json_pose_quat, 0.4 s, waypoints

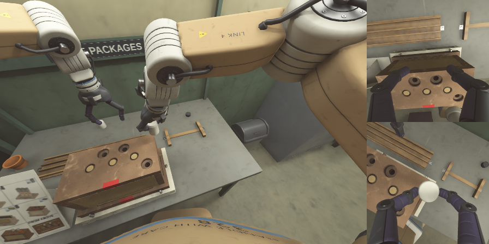R 411 87 340, 33 27 -91, 64 -77 0, 32, tips 0 -23 145, 0 25 146. L 459 260 331, 0 0 -100, 18 -98 0, 70, tips 0 44 146, 0 -43 146. Base. Camera 97 -5 688, 67 -6 -74, -8 -100 0
{"right": {"position": [0.411, 0.087, 0.340], "rotation": [0.073, -0.918, -0.332, -0.204], "gripper": 0.032, "thumb": [0.000, -0.023, 0.145], "index": [0.000, 0.025, 0.146]}, "left": {"position": [0.459, 0.260, 0.331], "rotation": [0.002, 0.996, 0.089, 0.001], "gripper": 0.070, "thumb": [0.000, 0.044, 0.146], "index": [0.000, -0.043, 0.146]}, "base": [0.000, 0.000, 0.000]}

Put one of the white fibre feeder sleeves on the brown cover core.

{"right": {"position": [0.412, 0.087, 0.339], "gripper": 0.017, "thumb": [0.000, 0.004, 0.133], "index": [0.000, -0.016, 0.125]}, "left": {"position": [0.460, 0.261, 0.331], "thumb": [0.000, 0.043, 0.146]}, "base": [-0.029, 0.104, -0.153]}
